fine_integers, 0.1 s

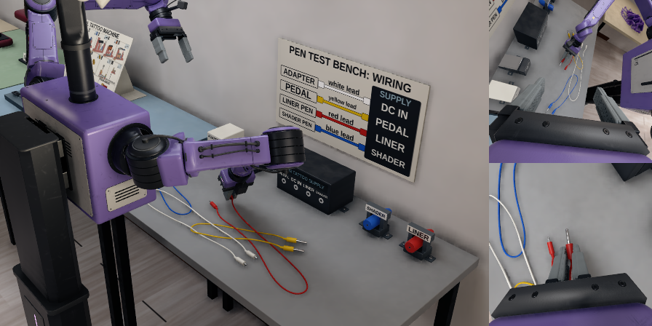R 453 -61 48, 15 48 -86, 95 -30 0, 12. L 470 208 406, -11 -66 -74, -97 -11 24, 94. Base. Camera -538 -1234 1023, 58 65 -49, 75 -67 0
45299,-6086,4810,-22289,-16363,-6010,1250,47023,20770,40582,19043,-15598,4731,9400,0,0,0

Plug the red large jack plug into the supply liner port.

47682,-9869,8397,-25411,-12412,-6857,25,46972,20746,40609,19048,-15608,4744,9400,9,0,3
